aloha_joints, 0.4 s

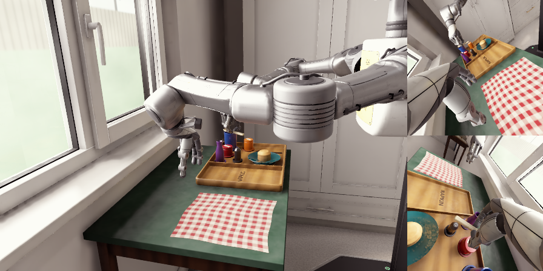R joints 58 65 -65 123 68 -49 16, 591 -155 878, 2 0 -100, 54 84 1, 0, tips 18 40 122, 19 64 123, 7 48 70, -11 45 62. L joints 61 67 -54 92 118 -72 -61, 632 298 903, 0 -1 -100, 5 100 -1, 83, tips 11 -2 134, 26 -100 136, 7 -101 135, -11 -43 71. Torso joints 658. Base. Camera 358 1071 1242, 27 -92 -29, -96 -27 -5
[1.066, 1.170, -0.951, 1.609, 2.057, -1.264, -1.062, 0.80, 0.011, -0.002, 0.134, 0.026, -0.100, 0.136, 0.007, -0.101, 0.135, -0.011, -0.043, 0.071, 1.016, 1.134, -1.136, 2.149, 1.182, -0.856, 0.287, 0.00, 0.018, 0.040, 0.122, 0.019, 0.064, 0.123, 0.007, 0.048, 0.070, -0.011, 0.045, 0.062, 0.658, 0.000, 0.000, 0.000]

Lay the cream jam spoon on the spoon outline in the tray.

[1.066, 1.170, -0.952, 1.608, 2.056, -1.264, -1.062, 0.80, 0.011, -0.002, 0.134, 0.026, -0.100, 0.136, 0.007, -0.101, 0.135, -0.011, -0.044, 0.070, 0.957, 1.338, -1.130, 2.290, 1.493, -0.775, -0.168, 0.00, 0.018, 0.044, 0.121, 0.020, 0.060, 0.122, 0.007, 0.048, 0.070, -0.011, 0.045, 0.063, 0.658, 0.000, 0.000, 0.000]
